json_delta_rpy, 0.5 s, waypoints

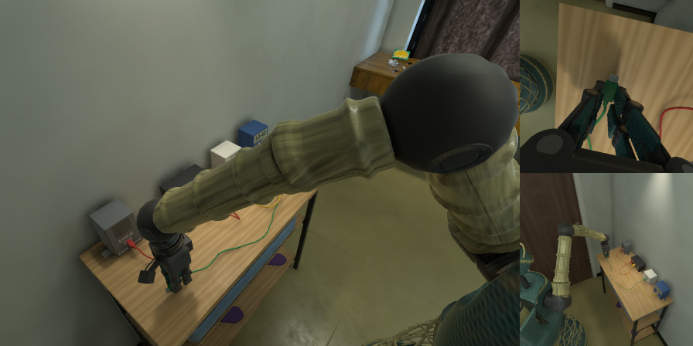R 786 -309 857, 0 0 -100, 61 -79 0, 16. Base. Camera 668 58 1511, -15 -74 -65, -99 16 5

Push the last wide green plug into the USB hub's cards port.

{"arm": {"position": {"x": 20.3, "y": -77.4, "z": 55.5}, "rotation": {"roll": 0.1, "pitch": 0.0, "yaw": -22.4}, "grip": 0.00}}
